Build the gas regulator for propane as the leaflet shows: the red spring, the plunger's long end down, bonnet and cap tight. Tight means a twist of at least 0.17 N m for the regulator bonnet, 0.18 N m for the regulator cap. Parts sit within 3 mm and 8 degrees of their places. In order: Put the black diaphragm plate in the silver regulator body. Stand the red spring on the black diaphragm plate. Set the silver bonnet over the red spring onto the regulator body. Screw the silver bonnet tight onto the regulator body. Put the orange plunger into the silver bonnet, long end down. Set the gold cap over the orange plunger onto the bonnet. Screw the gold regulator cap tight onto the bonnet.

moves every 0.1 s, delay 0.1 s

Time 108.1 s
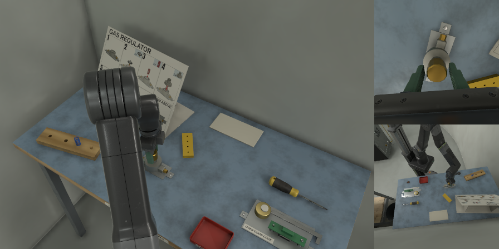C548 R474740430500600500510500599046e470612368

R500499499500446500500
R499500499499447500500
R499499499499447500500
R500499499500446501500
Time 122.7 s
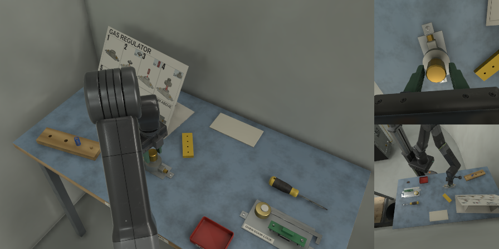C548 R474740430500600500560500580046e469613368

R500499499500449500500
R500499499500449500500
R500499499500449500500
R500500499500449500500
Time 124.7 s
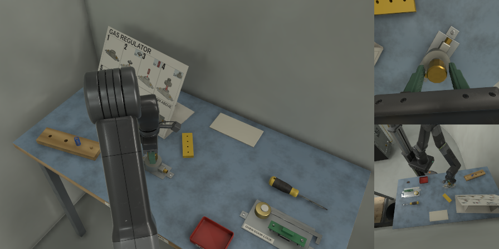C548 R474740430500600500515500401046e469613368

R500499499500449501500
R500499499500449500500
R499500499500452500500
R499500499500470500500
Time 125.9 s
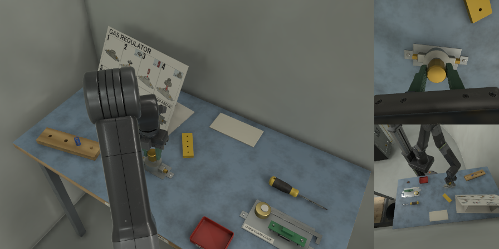C548 R474740430500600500593500464035e469613368

R500500499500504500500
R500500499500523500500
R500500499500543500500
R500500499500552500500
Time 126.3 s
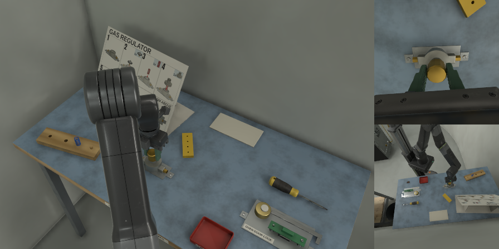C548 R474740430500600500582500443035e469613368

R500500499500554500500
R500500499500554500500
R500499499500554499500
R500499499500554499500
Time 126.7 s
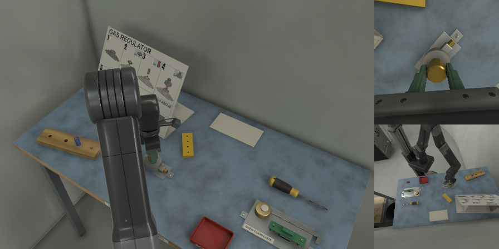C548 R474740430500600500514500401035e469613368

R500499499500554499500
R500499499500554500500
R500499499500554500500
R500499499500554500500
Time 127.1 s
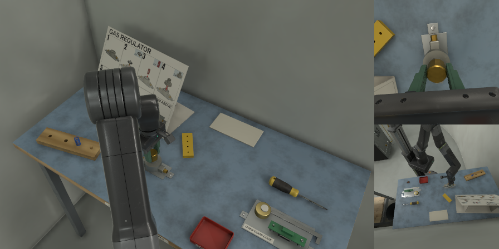C548 R474740430500600500436500423035e469613368

R500499499500554500500
R500499499500554499500
R500499499500554499500
R500499499500554500500
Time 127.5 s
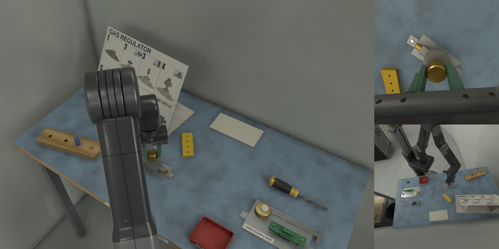C548 R474740430500600500400500494035e469613368

R500499499501554500500
R501499499501554500500
R501499499500555500500
R500499499500555500500
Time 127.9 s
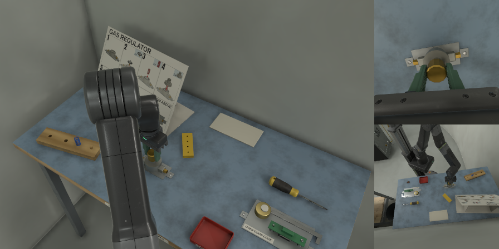C548 R474740430500600500427500569035e469613368

R500499499500555500500
R500499499500555500500
R500499499500555500500
R500499499500555500500
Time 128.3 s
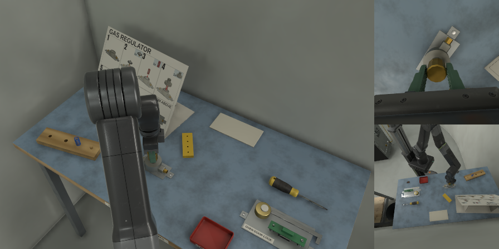C548 R474740430500600500501500600036e470613368

R500499499500555499500
R500500499500555499500
R500500499500551500500
R500500499500532500500
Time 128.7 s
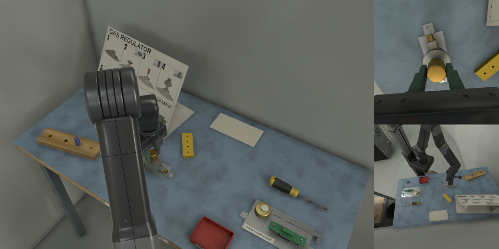C548 R474740430500600500574500567036e469613368

R500499499500512500500
hold
hold
R500499499500501500511
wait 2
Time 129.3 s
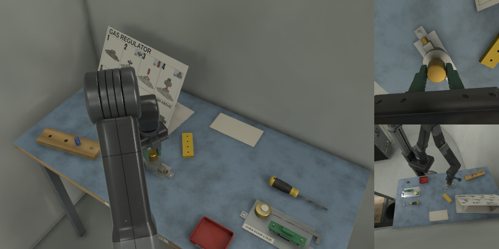C548 R474740430500600500585500552035e469613368

hold
hold
hold
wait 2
R500500499501480500500
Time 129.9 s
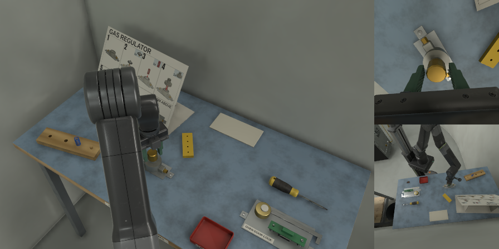C548 R474740430500600500586500552046e469613368

R500500499500461500500
R500499499500455500500
R500499499500455500500
R500499499500455500500
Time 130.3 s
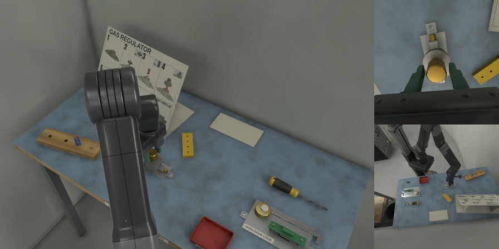C548 R474740430500600500553500585046e469613368

R500499499500458501500
R500499499500474501500
R500499499500491500500
hold
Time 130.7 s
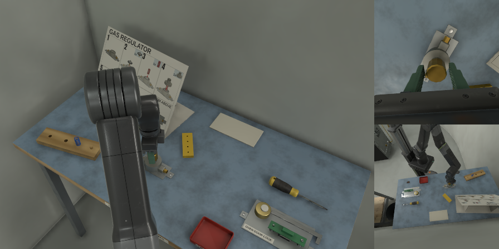C548 R474740430499600500499500600046e470613368

R500500499500500500460
R500500499500500500460
R500499499500500500460
hold
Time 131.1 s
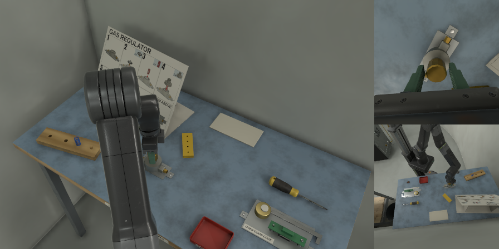C548 R474740430500600500498500600046e469613368

R500499499500500500490
R500499499500500500490
R500499499500504500490
R500499499500522500500
R500499499500542500500
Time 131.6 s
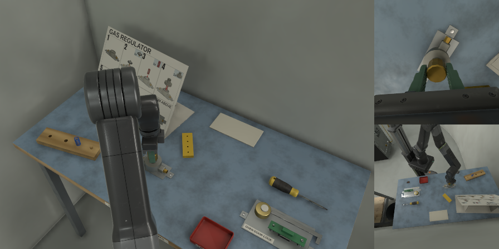C548 R474740430500600500499500600035e469613368

R500499499500551499500
R500499499500552499500
R500499500500552500500
R500499499500549500500
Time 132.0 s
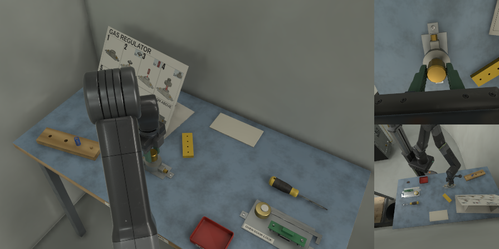C548 R474740430500600500563500577036e469613368

R500500499500530500500
R500500499501511500500
R501500499500503500500
hold
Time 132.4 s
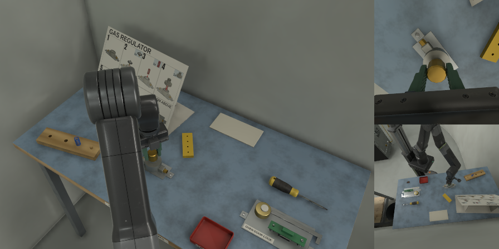C548 R474740430500600500591500542035e469613368

hold
R500500499500500500511
hold
hold
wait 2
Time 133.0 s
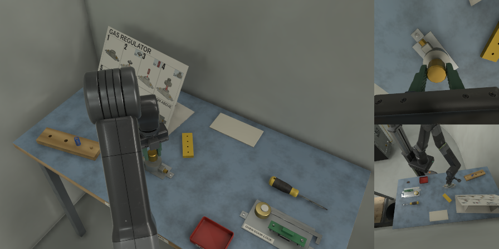C548 R474740430500600500591500541036e469613368

hold
hold
hold
R500489499
R500478499500500500540
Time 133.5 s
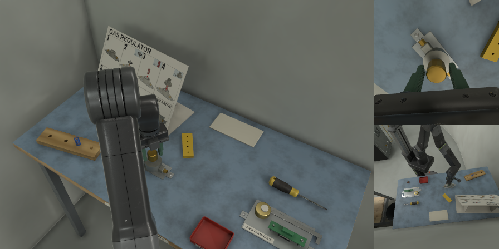C548 R474740430500600500591500540046e469613368

R500467498500500500540
R500459498500500500540
R501454494500500500540
R501453489500500500540
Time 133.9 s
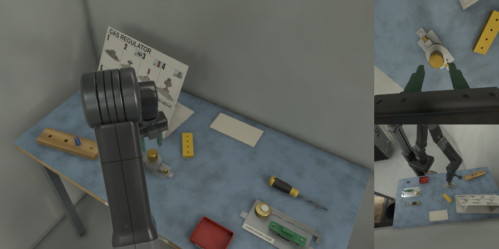C548 R474724430500600500591500540054e471607360

R501460484500500500540
R501471481500500500524
R502486483
R502496486
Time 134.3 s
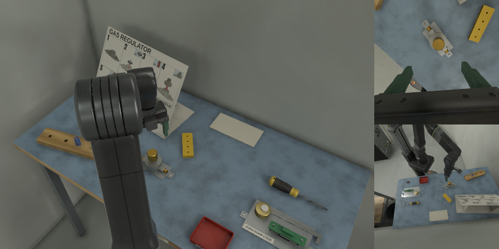C548 R475709423500600500591500540104e473599347

R501500492
hold
hold
hold
